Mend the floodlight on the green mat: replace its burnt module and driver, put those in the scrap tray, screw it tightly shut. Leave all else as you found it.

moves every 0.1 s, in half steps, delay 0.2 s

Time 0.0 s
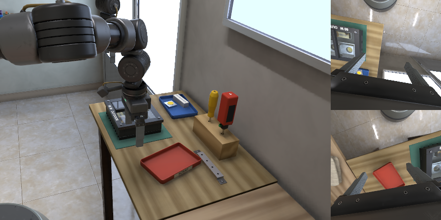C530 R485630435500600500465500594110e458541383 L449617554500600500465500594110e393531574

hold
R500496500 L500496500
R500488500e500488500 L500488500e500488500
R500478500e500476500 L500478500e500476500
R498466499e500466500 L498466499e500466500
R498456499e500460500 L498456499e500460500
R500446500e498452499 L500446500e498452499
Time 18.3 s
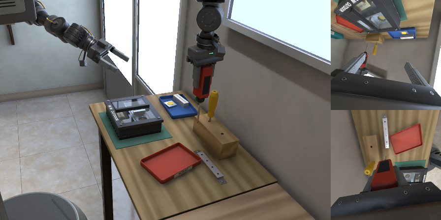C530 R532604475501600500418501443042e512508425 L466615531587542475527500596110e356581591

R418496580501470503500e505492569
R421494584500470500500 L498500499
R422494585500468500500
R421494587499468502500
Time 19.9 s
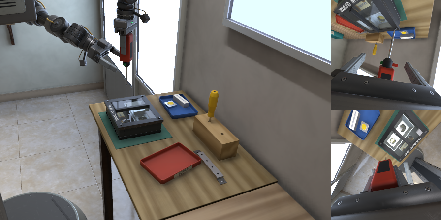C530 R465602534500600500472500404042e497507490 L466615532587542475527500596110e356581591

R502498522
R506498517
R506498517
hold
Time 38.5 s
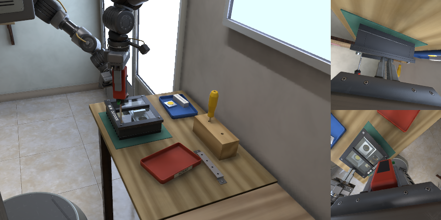C530 R470612475500600500490500401042e513516442 L469647523555545430579499562006e380575578

R503514499
R503516499
hold
hold
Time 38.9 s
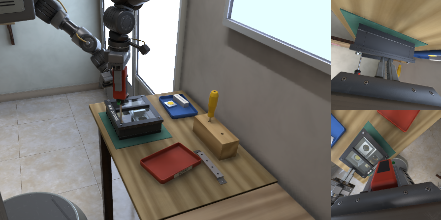C530 R470612475500600500490500401042e513516442 L469647523555545430579499562006e380575578

hold
hold
hold
hold
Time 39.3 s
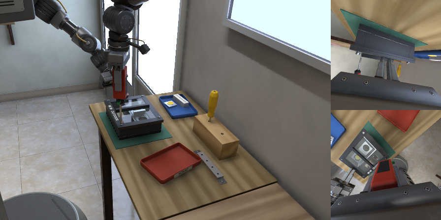C530 R470612475500600499490499401042e513516442 L469647523555545430579499562006e380575578

hold
hold
hold
R504518500
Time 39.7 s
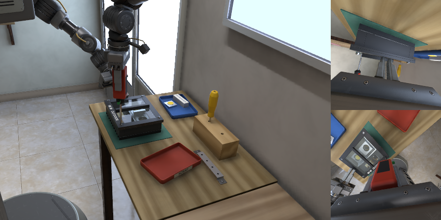C530 R470612475500600499490499401042e513515442 L469647523555545430579499562006e380575578

hold
R504518500
hold
R503518499502500501500
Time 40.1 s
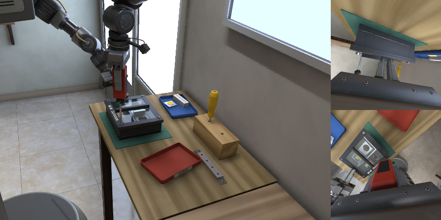C530 R470611475500600499490499401042e513515442 L469647523555545430579499562006e380575578

hold
hold
hold
hold
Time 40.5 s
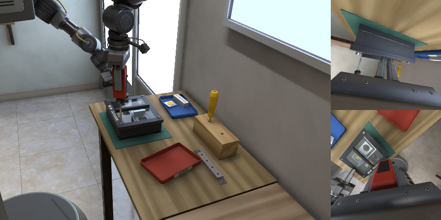C530 R470611475501600500490500400042e513515442 L469647523555545430579499562006e380575578

hold
hold
R504518500
hold
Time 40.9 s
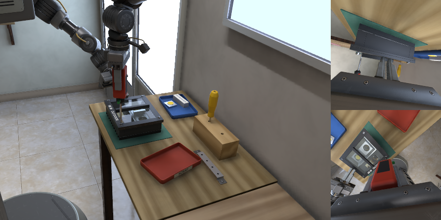C530 R470611475501600500490500400042e513515442 L469647523555545430579499562006e380575578

hold
hold
hold
hold
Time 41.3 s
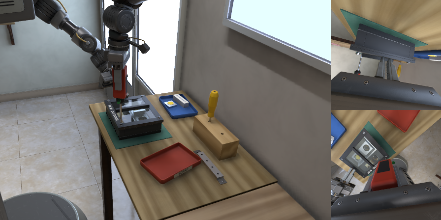C530 R470611475500600500490500400042e513515442 L469647523555545430579499562006e380575578

hold
hold
hold
R503500499
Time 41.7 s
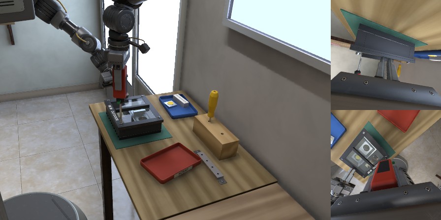C530 R470611475500600500490500400042e513515442 L469647523555545430579499562006e380575578

R503484499
R503468499
R503460506
R508472534
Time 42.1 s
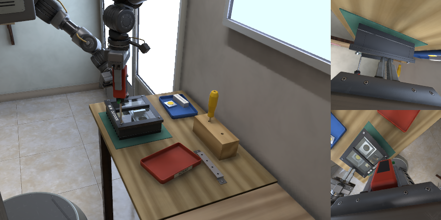C530 R470609475500600500490500401042e513513441 L470647523555545430579499562006e380575579

R517488567e497476551
R528498594 Le501504498
R532500610
R533500613
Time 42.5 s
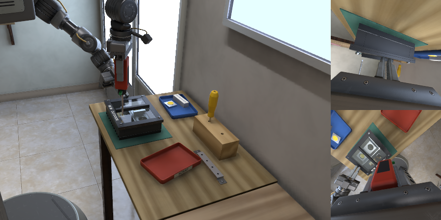C530 R472605483500600500490500400042e512508449 L469647523555546430579499562006e380575578

R533496613
R531498612
R530498609e475494578
R529498604e475494573 Le502502497
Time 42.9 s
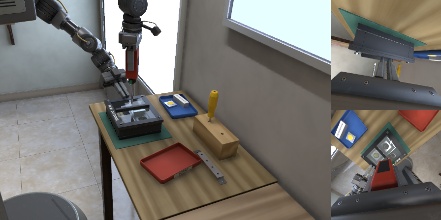C530 R479604506500600499490499401042e509507464 L470647523555545430579499562006e380575579

R528498594e475494564
R522498575
R516502548
R510500524
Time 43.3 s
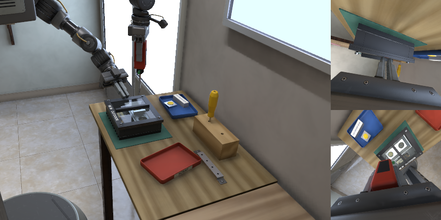C530 R484604527500600499490499401042e504506478 L470647524555545430579499562006e380575579

hold
R502500501
hold
hold
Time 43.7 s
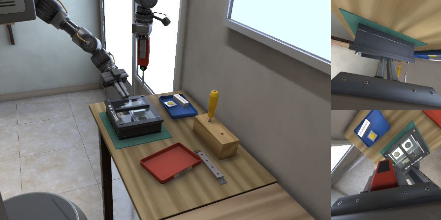C530 R486604531500600500490500401042e503507480 L470647523555545430579499562006e380575579

hold
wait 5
R500518500
R500534500
R500538500
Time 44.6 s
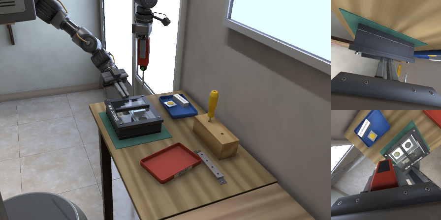C530 R486604531500600500490500401042e503508480 L470647523555545430579499562006e380575579

R502532501
R502524501
R500520500
hold
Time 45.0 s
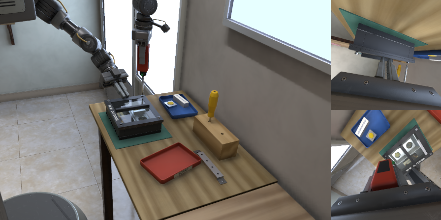C530 R486612531500600500490500401042e503512481 L470647523555545430579499562006e380575579

hold
R504512500
hold
hold
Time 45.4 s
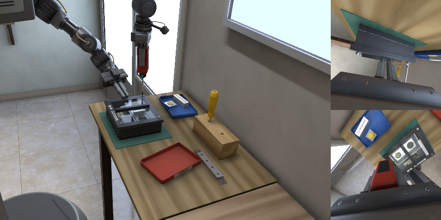C530 R485612531500600500490500401042e503513481 L469647523555545430579499562006e380575578

hold
R503516499
R503518499
hold
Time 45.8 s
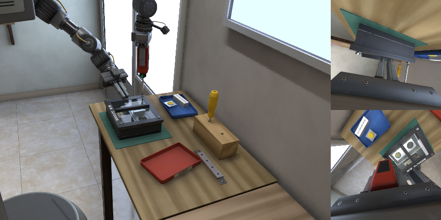C530 R486612531500600500490500401042e503513481 L469647523555545430579499562006e380575578

hold
hold
hold
hold
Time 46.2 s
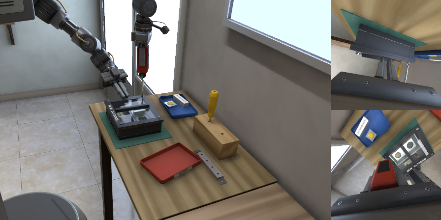C530 R485612531500600500490500401042e503513481 L469647523555545430579499562006e380575578

R503520499
hold
R503520499
R503520499
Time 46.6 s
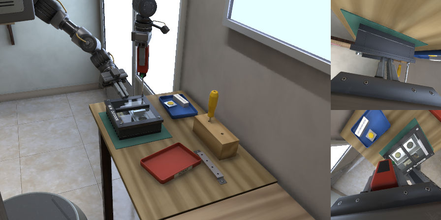C530 R485611531500600500490500401042e503512481 L469647523555545430579499562006e380575578

R503518499
hold
hold
hold
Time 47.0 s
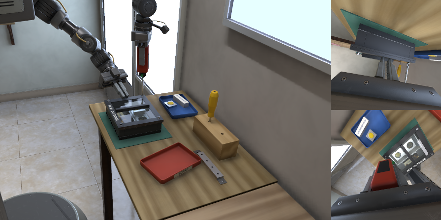C530 R485611531500600500490500401042e503512481 L469647523555545430579499562006e380575578

hold
hold
hold
hold
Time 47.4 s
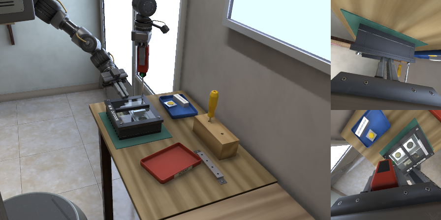C530 R485611531500600500490500401042e503512481 L469647523555545430579499562006e380575578

hold
hold
hold
hold
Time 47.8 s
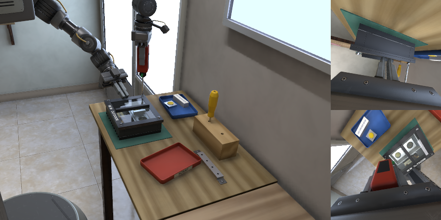C530 R485611531500600500490500401042e503512481 L469647523555545430579499562006e380575578

R503502499 L500496504
R503484499 L494476506503498504529
R503468499 L479452513503494504500
R502460497500502500500 L455438518503490504500
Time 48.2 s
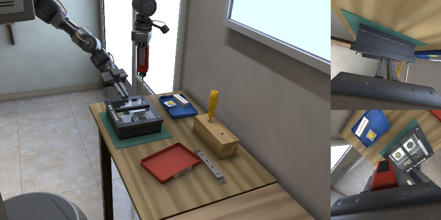C530 R486611531500600500490500400042e503512481 L469646524555547431578500562006e379575581

R515470474500512500500 L435428525503486502500
R536486449500522500500 L429426529503484502500
R557498427500530500500e530494423 L429426531504484505500
R570502416500534500500e529494413 L433428529503484506500
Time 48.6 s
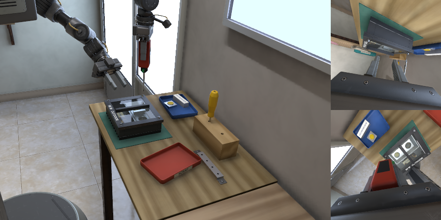C530 R488605528500600500485500401042e506508474 L460634528559549436573500568035e364571596

R572502412500536500500e528494406 L431428528503484504500
R570500413500536500500 L429428529503484504500
R568496417501536498500 L428424530503484504500
R569498417499536497500 L428426530503484504500e437456543
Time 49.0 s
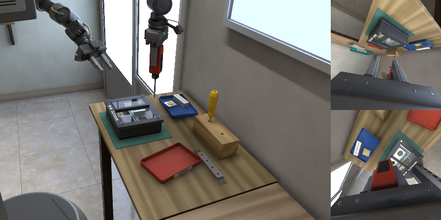C530 R504605509499600500459500409042e511507456 L444617535565554447563500578035e348564608

R572500417500536500500 L434434527503484504500
R574502418500534500500 L445442524503486504500
R578500418501536498500e499498424 L458454518501490503500
R579500421499534497500e497498441 L470468513502494501500
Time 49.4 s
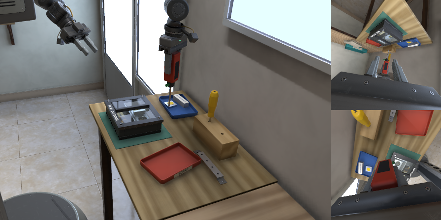C530 R518605492500600501437500422042e513508438 L430603541570557456554500584035e335556615

R579498425500534500500e496498445 L483486506
R581498429500534500500 L494494503
R587500432501534498500
R590502438499532497500
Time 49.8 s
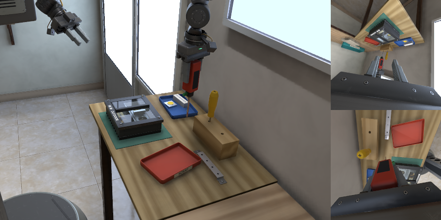C530 R533605478500600501422501437042e512508426 L426598543571557458551499586035e332553617

R588500453498526499500
R584498469498520499500
R565498491501512498500
R546498503501506498500
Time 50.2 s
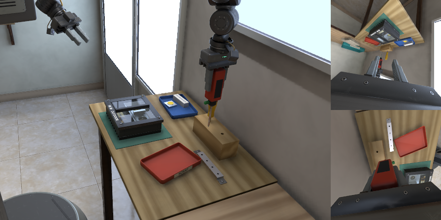C530 R551605467501600501411501455042e512510427 L426598543570557458551500586035e332553617

R524496507
hold
hold
hold
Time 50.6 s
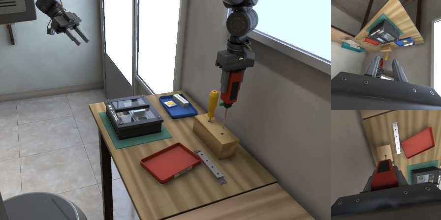C530 R559605467501600501409501459042e513511432 L426598543570557458551500586035e332553617

hold
hold
hold
hold
R496498500500502500500
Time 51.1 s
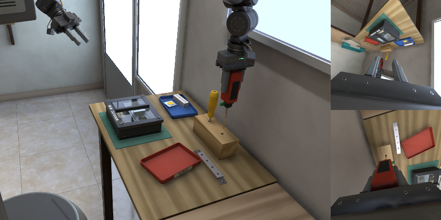C530 R559605467501600501409502459042e513511432 L426598543570557458551500586035e332553617

hold
hold
hold
R500512500
R498522499500498500500
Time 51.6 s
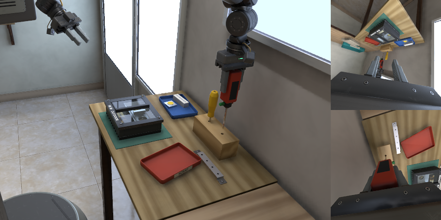C530 R559605467501600501409502460042e513511432 L426598543570557458551500586035e332553617

R498526499
R500522500 L500500500
R498520499
R498516499
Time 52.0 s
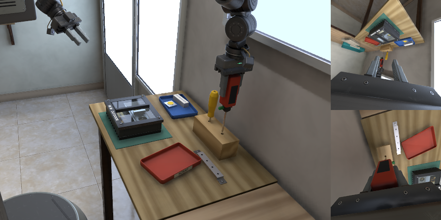C530 R559610466501600501409501459042e513514433 L426598543570557458551500586035e332553617

R500510500
hold
hold
hold
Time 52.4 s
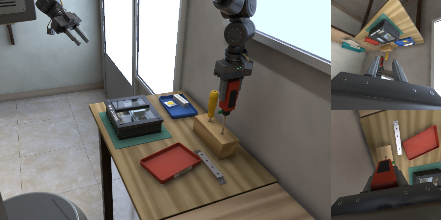C530 R559613466502600501409502459042e513516433 L426599543570557458551500586035e332553617

hold
R498496499
hold
R498496499
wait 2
R498514499
R498530499
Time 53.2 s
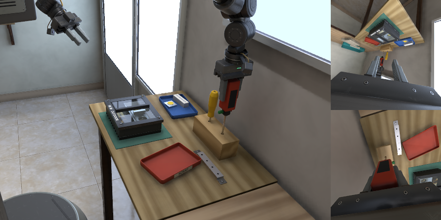C530 R559613466502600501409502459042e513516433 L426599543570557458551500586035e332553617

R498546499
R499564497
R504568497e498534520
R503542499e497522521
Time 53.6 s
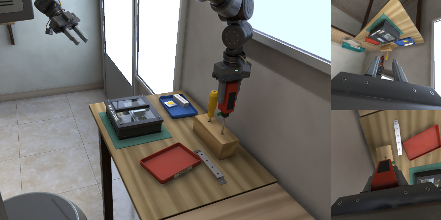C530 R558619466503600501409503459042e513521434 L425599543571557458551500586035e332553617

R498522499e498514515
R494508499
hold
R498502499
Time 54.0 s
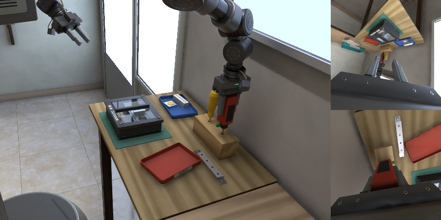C530 R559626466502600501409503459042e512524437 L426598543571557458551500586035e332553617

hold
hold
hold
B500500500
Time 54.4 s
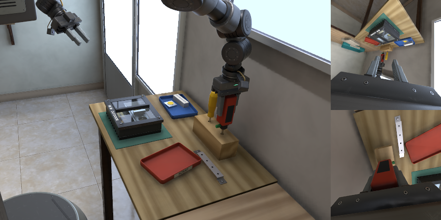C530 R559627466501600501409501459042e512524438 L426599543570557458551500586035e332553617

hold
hold
hold
R498498499500500500520
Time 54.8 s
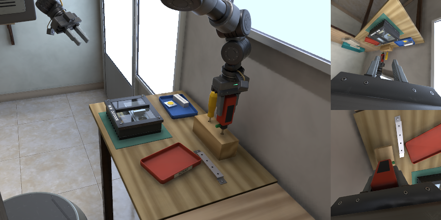C530 R559627466502600501409502459042e512524438 L426599543570557458551500586035e332553617

hold
hold
hold
R499500502
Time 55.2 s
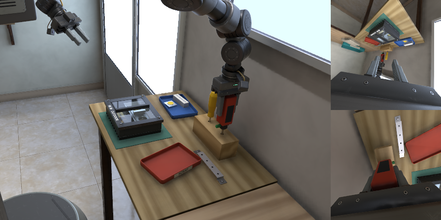C530 R559626466502600501409502459057e512524437 L426598543570557458551500586035e332553617

hold
hold
hold
R500484500
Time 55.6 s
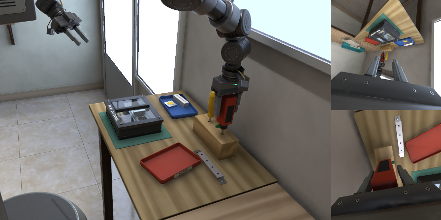C530 R559627467502600501409502459062e512524438 L426599543570557458551500586035e332553617

R501466498
R501448498
R498440499
R500434500
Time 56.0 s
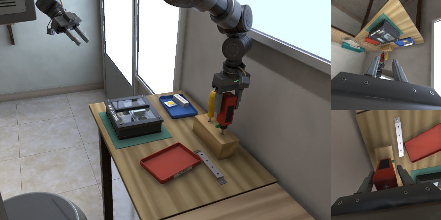C530 R559619466502600501409502459062e513520435 L426599543570557458551500586035e332553617

R500434500
R500440500
R497448501499498502500
R484464507499488502500
